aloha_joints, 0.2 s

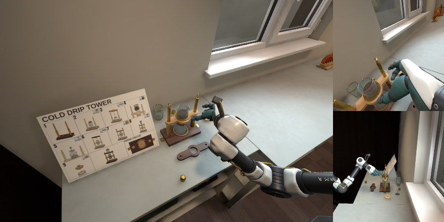R joints 29 14 109 -40 -98 112, 513 -444 188, 72 -32 -62, -41 -91 0, 67, tips 15 -3 125, 20 98 126, 3 62 112, -10 40 66, -21 39 60. Torso joints 260. Base. Camera 535 63 662, 19 -70 -69, -96 -27 1
[0.500, 0.241, 1.908, -0.707, -1.709, 1.955, 0.70, 0.015, -0.003, 0.125, 0.020, 0.098, 0.126, 0.003, 0.062, 0.112, -0.010, 0.040, 0.066, -0.021, 0.039, 0.060, 0.260, 0.000, 0.000, 0.000]

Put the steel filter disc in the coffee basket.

[0.500, 0.241, 1.908, -0.707, -1.709, 1.955, 0.75, 0.015, -0.012, 0.124, 0.015, 0.106, 0.124, 0.006, 0.044, 0.075, -0.010, 0.040, 0.066, -0.021, 0.039, 0.060, 0.261, 0.000, 0.000, 0.000]
